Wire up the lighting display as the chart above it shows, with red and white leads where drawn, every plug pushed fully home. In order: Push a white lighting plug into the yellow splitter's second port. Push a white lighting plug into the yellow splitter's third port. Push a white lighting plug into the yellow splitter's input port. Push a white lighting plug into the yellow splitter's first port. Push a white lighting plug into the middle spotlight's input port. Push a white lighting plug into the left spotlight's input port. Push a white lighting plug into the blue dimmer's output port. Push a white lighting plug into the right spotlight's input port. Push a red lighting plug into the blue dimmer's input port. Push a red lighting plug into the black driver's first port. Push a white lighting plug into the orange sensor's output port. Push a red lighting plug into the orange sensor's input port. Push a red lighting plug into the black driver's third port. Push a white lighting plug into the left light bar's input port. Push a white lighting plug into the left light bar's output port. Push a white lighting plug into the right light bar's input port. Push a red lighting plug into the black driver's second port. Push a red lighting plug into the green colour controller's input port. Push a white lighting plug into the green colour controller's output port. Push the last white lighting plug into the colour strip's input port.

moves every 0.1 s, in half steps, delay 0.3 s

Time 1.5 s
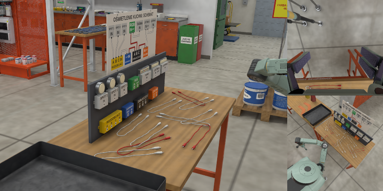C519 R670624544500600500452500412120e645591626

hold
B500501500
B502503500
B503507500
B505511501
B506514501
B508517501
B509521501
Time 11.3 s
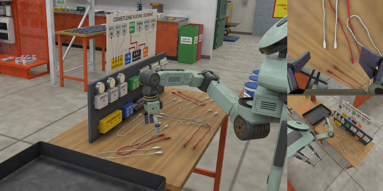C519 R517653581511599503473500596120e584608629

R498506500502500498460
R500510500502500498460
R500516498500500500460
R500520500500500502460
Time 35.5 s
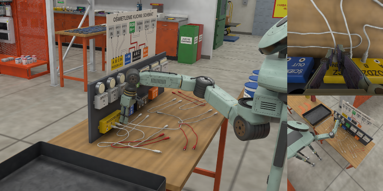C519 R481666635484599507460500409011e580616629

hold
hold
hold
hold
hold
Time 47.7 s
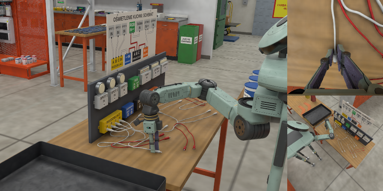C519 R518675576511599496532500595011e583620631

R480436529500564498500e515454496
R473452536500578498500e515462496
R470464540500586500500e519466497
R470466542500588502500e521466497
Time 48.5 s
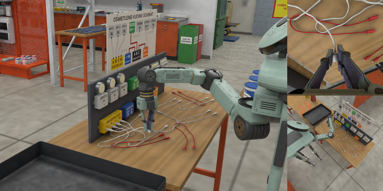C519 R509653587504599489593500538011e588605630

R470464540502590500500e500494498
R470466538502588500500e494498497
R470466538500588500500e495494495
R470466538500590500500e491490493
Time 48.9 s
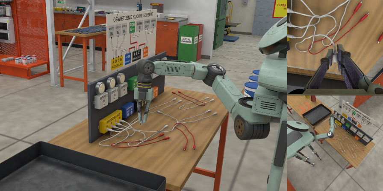C519 R503645596497599488596500471011e591599629

R470464540502590500500e487490490
R470464538502590500500e486480486
R471466536500588500500e480486485
R470466538502590500500e474488484
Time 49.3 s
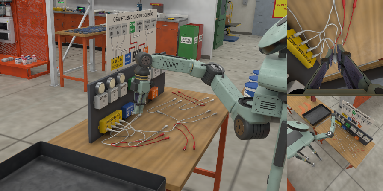C519 R496638604490599493557499418011e589598627

R466470540502588500500e469484477
R460476541502580500500e464478471
R458490536500560500500e460486472
R458508528502530502500
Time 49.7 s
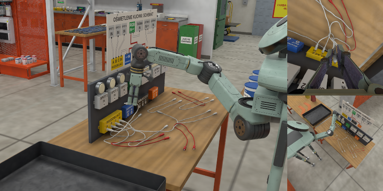C519 R490630613488599501493500400011e584595624

R467516517502510502500
R485512508
hold
hold
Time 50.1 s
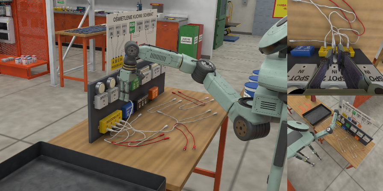C519 R481629620489599505458500409011e575593618

hold
R491500505
R485498508500498498500
R482500510
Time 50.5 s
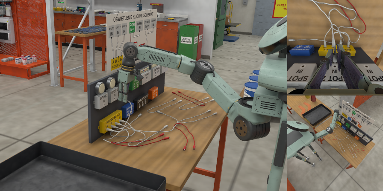C519 R480630620489599505457500410011e574594618

R485500508
R485500508
R483500508
R483500508
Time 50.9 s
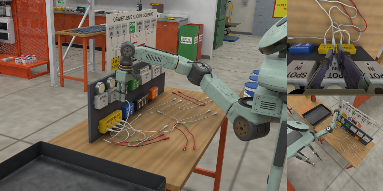C519 R477630622490599505458500409011e570594616

R483500508
R487500506501500504500
hold
R496500501
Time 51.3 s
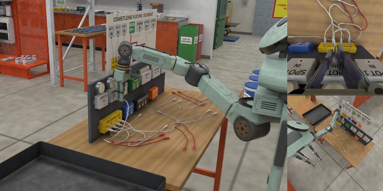C519 R475630623491599505458500409011e567595614

R500500500
R502500500
hold
hold
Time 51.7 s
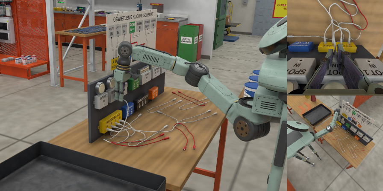C519 R475630623490599505458500409011e567595614

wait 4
R502498500
hold
hold
R502498500500502500511
hold
hold
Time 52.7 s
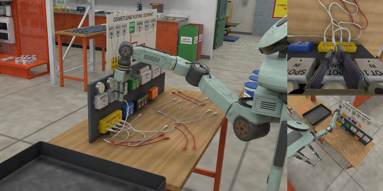C519 R475630623489599505458500409011e568595615

hold
R509490495
R524470487
R544464502e543474512
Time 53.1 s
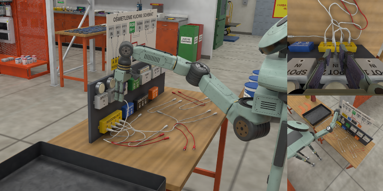C519 R475630623489599505458500409022e568595615

R563478537e561482527
R574502573e571498539
R575520594e573512541
R574530602e569520538
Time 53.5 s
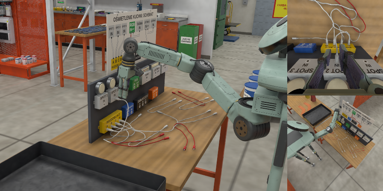C519 R482624623489599506458500409022e573592617

R570532601500502500500e562522533
R572538601500504500500e560524531
R571546597500504498500e559526525
R569556597500508498500e551530524
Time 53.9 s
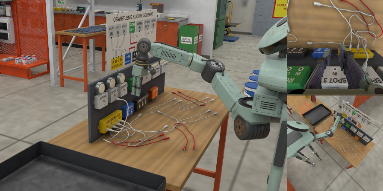C519 R498629643489599505458500409022e588594625

R565562594500510500500e547534521
R564566590500510500500e544536518
R564570588500512500500e538538518
R562570586502514500500e534540517
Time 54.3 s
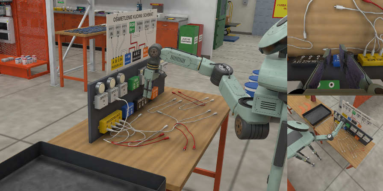C519 R513639665489599505453500412022e601600631

R560570585502512500500e526538514
R550558572502510498500e517530509
R539544552500508498500e509522505
R520524529500504500500
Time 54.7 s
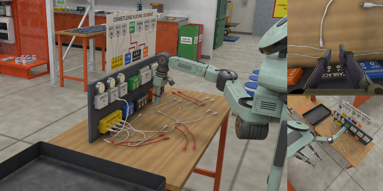C519 R527655684489599506446500416022e609608635

R508510513
hold
hold
hold
